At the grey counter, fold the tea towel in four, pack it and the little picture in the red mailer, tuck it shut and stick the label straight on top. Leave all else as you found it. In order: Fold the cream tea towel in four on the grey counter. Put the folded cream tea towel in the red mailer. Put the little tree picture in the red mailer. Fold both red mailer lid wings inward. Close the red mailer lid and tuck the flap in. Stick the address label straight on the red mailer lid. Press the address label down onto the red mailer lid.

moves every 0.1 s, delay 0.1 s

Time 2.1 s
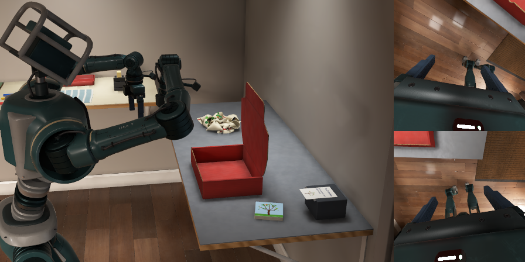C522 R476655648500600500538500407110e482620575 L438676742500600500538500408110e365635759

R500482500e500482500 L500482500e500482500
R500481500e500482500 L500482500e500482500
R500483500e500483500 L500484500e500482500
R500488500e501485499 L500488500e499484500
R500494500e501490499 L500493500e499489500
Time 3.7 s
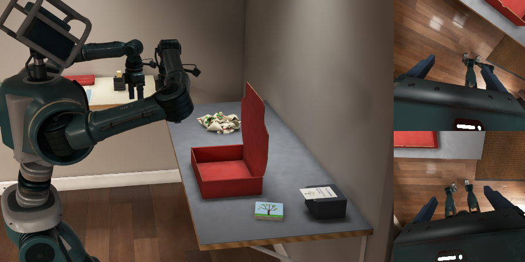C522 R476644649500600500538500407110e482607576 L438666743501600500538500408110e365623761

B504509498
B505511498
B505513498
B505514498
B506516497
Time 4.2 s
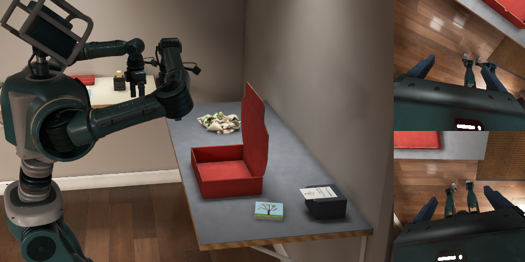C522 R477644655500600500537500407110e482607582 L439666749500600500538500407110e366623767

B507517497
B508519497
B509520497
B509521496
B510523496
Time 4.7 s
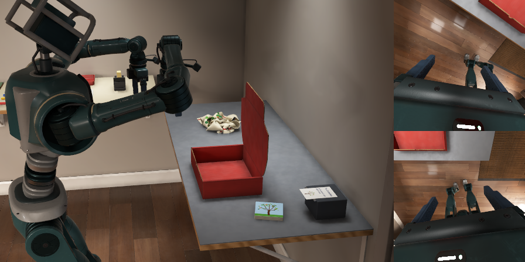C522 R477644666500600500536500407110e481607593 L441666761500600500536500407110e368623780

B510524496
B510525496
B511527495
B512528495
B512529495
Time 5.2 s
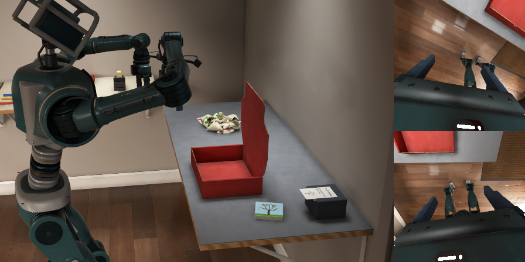C522 R478644679500600500534500406110e481607604 L443665774501600500535500406110e370623793

B513530495
B513531495
B513532495
B514533494
B515534494
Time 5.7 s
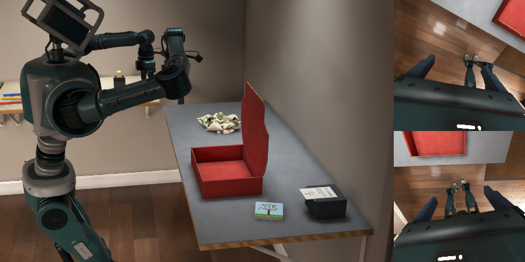C522 R479644697500600500532500405110e481607624 L446666793501600500533500406110e375623815

B515535494
B515536494
B515537494
B515537494
B515537493
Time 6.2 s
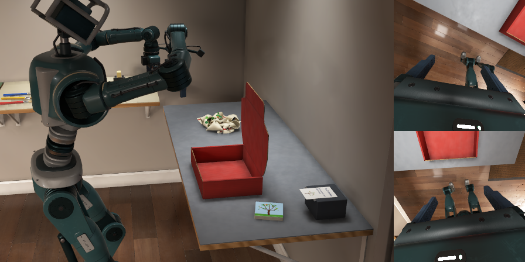C522 R481644717500600500530500405110e481607644 L450666813500600500531500405110e379623837

B516538493
B517539494
B517539494
B516539493
B516539493
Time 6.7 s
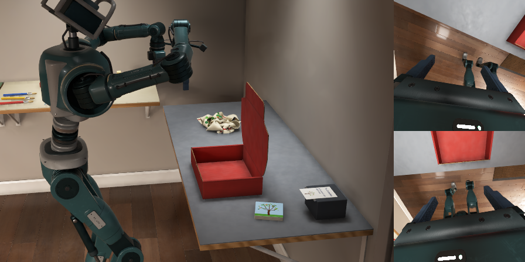C522 R484644735500600500528500404110e481607660 L455666833500600500528500404110e384623856

B517540493
B517540493
B517540493
B516540493
B516540493
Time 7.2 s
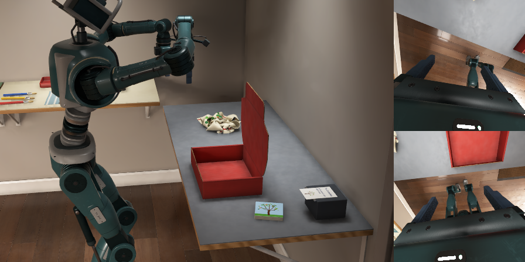C522 R487644758500600500525500403110e483607686 L462666857500600500525500403110e392623884

B517540493
B517540494
B517539494
B516538493
B516538493
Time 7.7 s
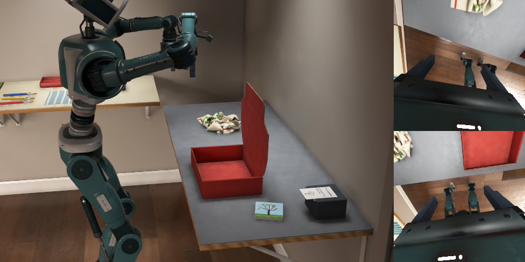C522 R491644779500600500522500402110e485607707 L468666878500600500523500403110e399623908

B516538494
B516538494
B515537493
B515536493
B515536494
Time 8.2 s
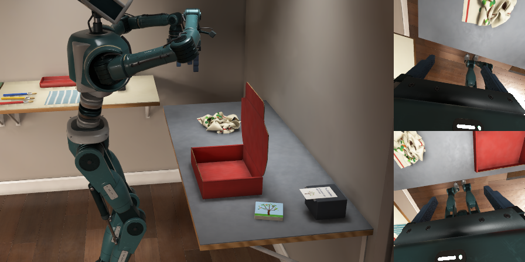C522 R495644799500600500520500402110e487607726 L474666898500600500520500402110e406623929

B515535495
B514534494
B514533494
B513532495
B513531495
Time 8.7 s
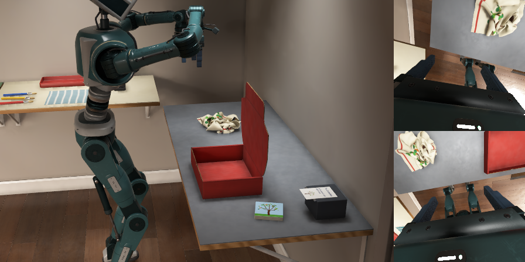C522 R498644815500600500518500402110e489607741 L480666915500600500518500402110e412623945

B513530495
B512529495
B511528495
B511527495
B511526496
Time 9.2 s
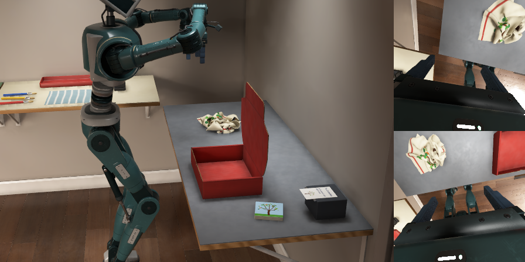C522 R502644830500600500516500401110e491607757 L486666931500600500517500401110e418623963

B510524496
B510522496
B509521496
B508520497
B508519497
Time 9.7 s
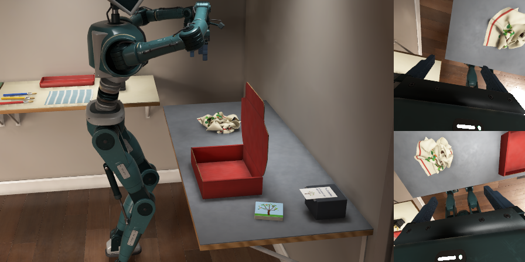C522 R506644842500600500514500401110e493607769 L491666943500600500515500401110e424623976

B507517497
B506516497
B506514498
B505512498
B505511498
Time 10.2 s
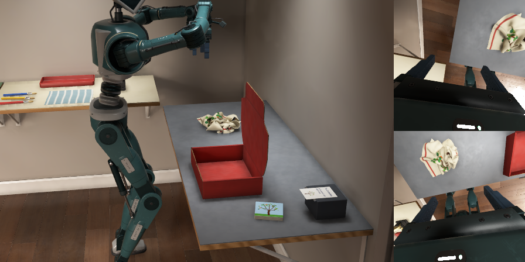C522 R508644851500600500513500401110e495607779 L494666952500600500514500401110e428623987

B504510498
B503508499
B502506499
B502504499
B502503499
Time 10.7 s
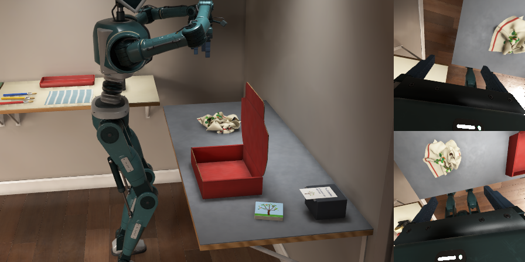C522 R509644855500600500513500401110e496607783 L496666955500600500513500401110e430623991

hold
hold
hold
hold
hold
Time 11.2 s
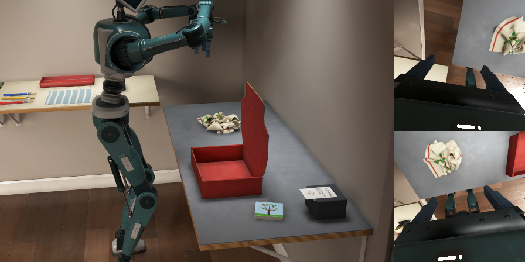C522 R509644855500600500513500401110e496607783 L496666956500600500513500401110e430623992

R498518510500513500460
R496535520500527500460
R495541524500532500460
R495541523500532500460
R495541523501531500460
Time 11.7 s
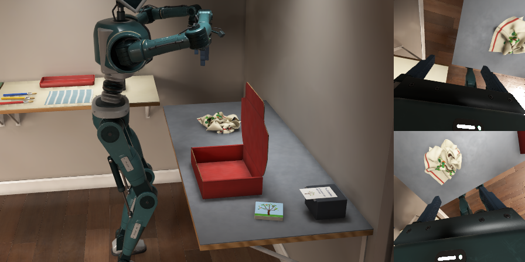C522 R508661865500600499468499405083e499613791 L496666956500600500513500401110e430623992

R495540523501531500460
R495540523500532500468
R495540523500532500500e504514523
R495540523501531500500e503515523
R495540523501531500500e501516524
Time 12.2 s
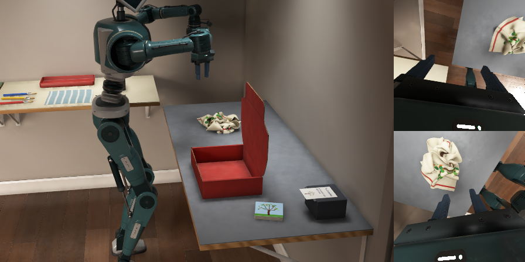C522 R505684878500600499420500440042e502621803 L496665956500600500513500401110e430622992

R495541523500532500500e500519525
R495540523500532500500
R495540523501531500500
R495540523501531500500
R495540523500532500500
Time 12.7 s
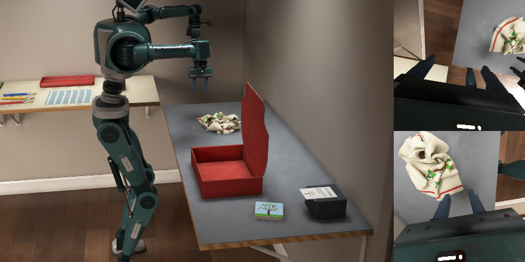C522 R503705889500600500400500491042e502631815 L496666956500600500513500401110e430623992

R495540523500532500500
R495541523500531500500
R496538521500529500500
R497522513500518500500
R499507504
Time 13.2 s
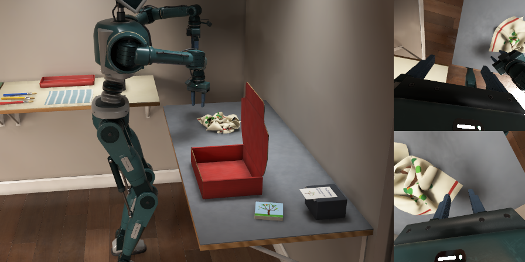C522 R501726902499600499412500547042e496646831 L496666956500600500513500401110e430623992

hold
hold
R501512501
R502525501
R502529501
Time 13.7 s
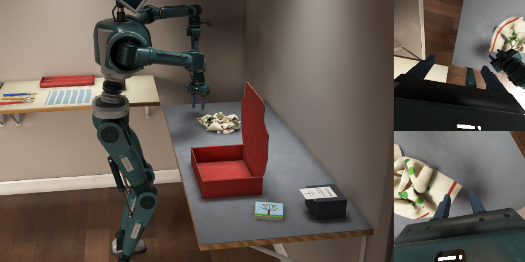C522 R501732902499600500412500548042e494650832 L496666956500600500513500401110e430623992

R502528502
R501523501
R500517500
R500509500
hold
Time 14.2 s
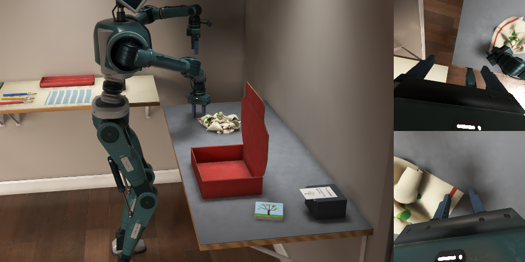C522 R502743902500600500412500547042e491656835 L496666956500600500513500401110e430623992

hold
R500503500
R500505500501501500460
R500506500501500500460
R499506500500500501460
hold
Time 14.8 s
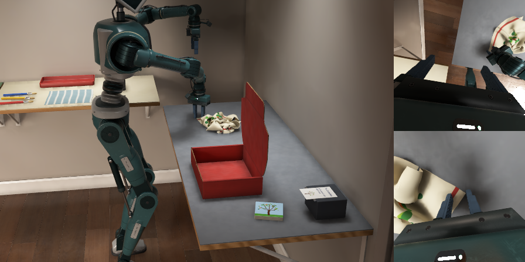C522 R503743902501600500412501548024e491656835 L496665956500600500513500401110e430623992

hold
hold
hold
hold
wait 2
R492492500 L513516490500508500460
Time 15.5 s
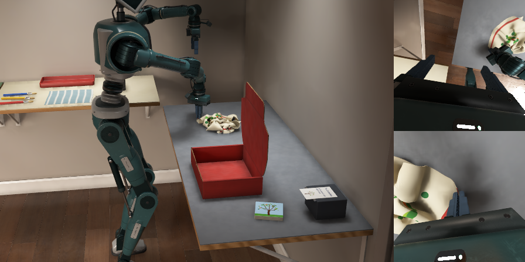C522 R502743902501600500412500548003e491656835 L496666956500600500513500401110e430623992

R483479500 L526532480500516500460
R475478501 L530538476500519500460
R465486502 L529537476500519500460
R460491503 L529537476500519500460e534507484
R460493503 L529538477500519499465e533507482
